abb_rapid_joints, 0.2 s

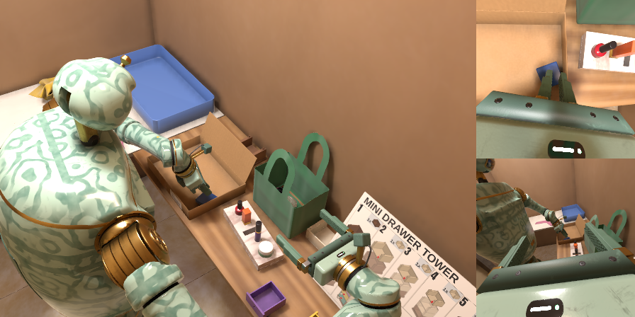R joints 32 64 -8 94 -63 110 -106, 401 -306 383, -10 99 -7, 99 11 0, 110. L joints 33 42 -62 132 55 -110 -83, 383 146 71, 46 -8 -89, -16 -99 1, 14. Torso joints 348. Base. Camera -27 -767 1180, 36 62 -70, 88 -48 2
T_ROB_R: MoveAbsJ [31.6,64.0,-8.0,93.6,-63.0,109.8,-106.2], vmax, fine, tool0;
T_ROB_R: g_MoveTo 110.0;
T_ROB_L: MoveAbsJ [33.4,41.5,-61.5,132.4,55.1,-109.6,-83.2], vmax, fine, tool0;
T_ROB_L: g_MoveTo 14.4;
Set_torso [347.5];
Set_base [0.0,0.0,0.0];

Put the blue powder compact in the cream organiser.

T_ROB_L: MoveAbsJ [30.5,43.0,-63.1,130.6,46.1,-102.7,-84.5], vmax, fine, tool0;
